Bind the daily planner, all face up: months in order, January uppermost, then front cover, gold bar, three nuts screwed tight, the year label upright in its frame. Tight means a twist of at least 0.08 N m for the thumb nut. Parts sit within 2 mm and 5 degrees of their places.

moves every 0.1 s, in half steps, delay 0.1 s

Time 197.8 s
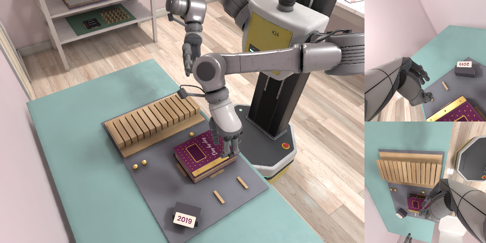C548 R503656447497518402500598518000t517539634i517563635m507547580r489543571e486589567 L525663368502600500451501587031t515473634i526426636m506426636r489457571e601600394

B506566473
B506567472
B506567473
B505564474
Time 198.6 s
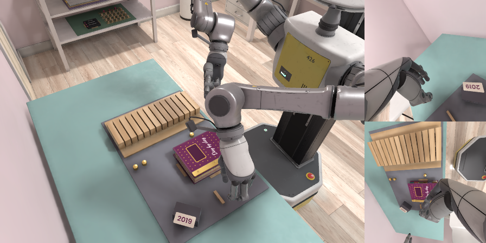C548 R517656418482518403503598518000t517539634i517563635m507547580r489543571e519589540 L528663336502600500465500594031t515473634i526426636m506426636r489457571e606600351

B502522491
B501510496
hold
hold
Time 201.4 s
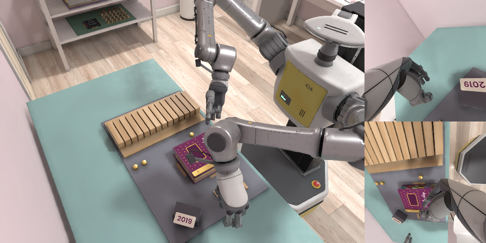C548 R520681413479518404504598517000t517539634i517563635m507547580r489543571e524614534 L528688331502600500467501595031t515473634i526426636m506426636r489457571e607625343

R500498514 L500498517500508500500
R499494530 L494498536500520500500
R495488555 L486498566500538500500
R493486579 L480498593501554502500
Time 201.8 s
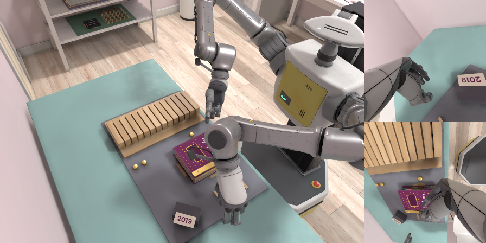C548 R519680416479518404504598517000t517539634i517563635m507547580r489543571e525615537 L527688334502600500474501597031t515473634i526426636m506426636r489457571e607625343

R488482597 L477498612501566502500
R487480603 L474498619501570502500e496492508
R486482598 L474500622502572503500e493492510
R490484586 L474500619502572503500e490496510
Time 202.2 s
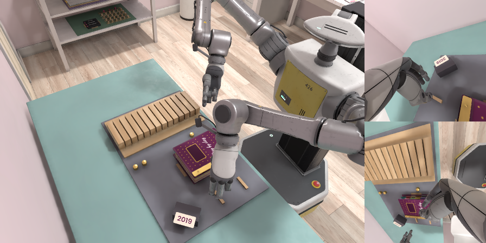C548 R517677435479518404504598517000t517539634i517563635m507547580r489543571e529623560 L522688356502600499519501598031t515473634i526426636m506426636r489457571e607623345

R494488563 L474502619504572502500e484504509
R498492538500502500500 L474504619503570500500e477508509
R499494516 L474506619503570500500e473510510
R501496504500500500500 L475508616503570500500e468514510
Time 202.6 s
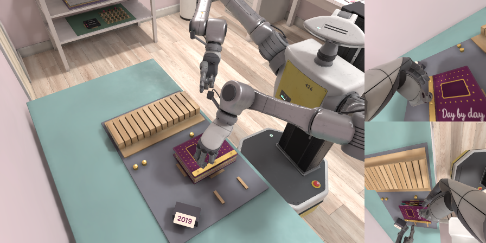C548 R515675449479517404504598517000t517539634i517563635m507547580r489543571e536630575 L516689382501600499566500576031t515473634i526426636m506426636r489457571e604622347

L475512613504568502500e467518512
L478518607504564502500
L484530588503554500500
L486540566503542500500
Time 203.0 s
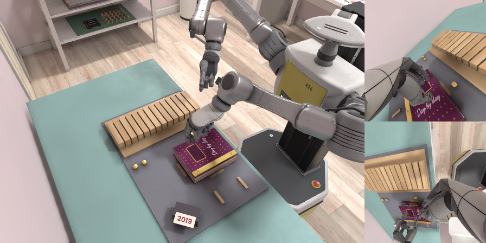C548 R515674450479517404504598517000t517539634i517563635m507547580r489543571e536631576 L511692406500600499594500535031t515473634i526426636m506426636r489457571e597625351

L491538543503528500500
L496526522504516502500
L501512509
L501502502501502502500
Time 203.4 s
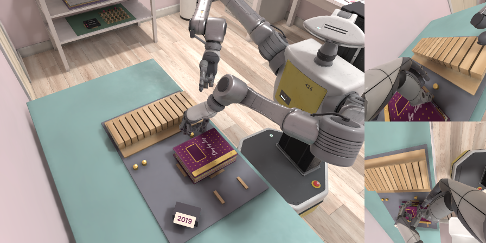C548 R515674450479517404504598517000t517539634i517563635m507547580r489543571e536631576 L508699416500600500599500513031t515473634i526426636m506426636r489457571e591631352

hold
R502500499
hold
hold
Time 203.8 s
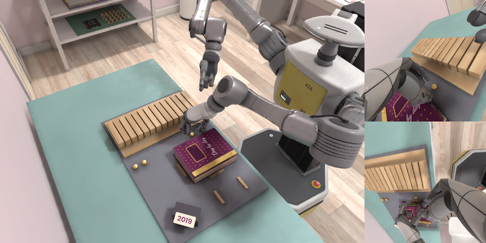C548 R515674450479517404504598517000t517539634i517563635m507547580r489543571e536631576 L508700417500600500599500512031t515473634i526426636m506426636r489457571e591631351

hold
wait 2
R504498495 L503500498
hold
hold
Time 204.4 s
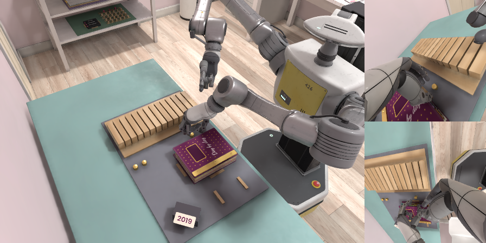C548 R515675449479517404504598517000t517539634i517563635m507547580r489543571e536631576 L508700416500600500599500512031t515473634i526426636m506426636r489457571e591632351

L502498499
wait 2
L501502502
L499506506
L495516511
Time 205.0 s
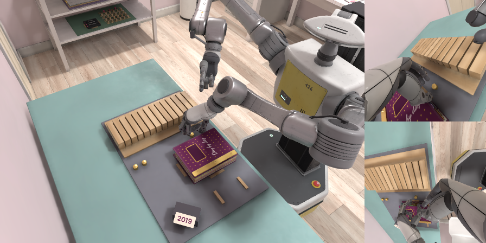C548 R515674449479517404504598517000t517539634i517563635m507547580r489543571e536630576 L508700417500600500599500512031t515473634i526426636m506426636r489457571e591632351

L494524512e481510511
L494526509
L499524506500500500500
L501520502
